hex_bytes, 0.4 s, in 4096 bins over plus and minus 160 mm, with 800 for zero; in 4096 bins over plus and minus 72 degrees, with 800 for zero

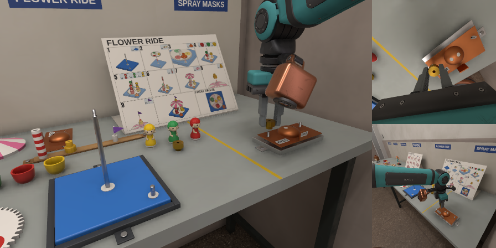R 198 200 526, 0 100 0, 100 0 6, 25. Camera 263, -1 36 93, 100 3 0

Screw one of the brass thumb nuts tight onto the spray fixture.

7FF800846800800800FFF
